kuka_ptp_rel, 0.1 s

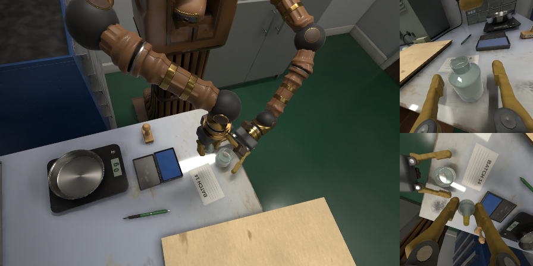R joints 104 16 63 75 -71 -71 -138, 547 -91 141, 1 1 -100, 19 -98 0, 31. L joints 78 20 54 70 59 -32 24, 562 -21 35, 33 -91 -24, -94 -34 0, 100. Torso joints 356. Camera 758 -288 733, -39 28 -88, 35 93 14

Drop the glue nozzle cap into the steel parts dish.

R: PTP_REL {A1 1.33, A2 3.32, A3 -1.39, A4 2.64, A5 -0.07, A6 0.53, A7 2.10}
R: GRIP(20.1)
L: PTP_REL {A1 0.58, A2 1.56, A3 -0.13, A4 1.81, A5 -0.12, A6 0.06, A7 -0.46}
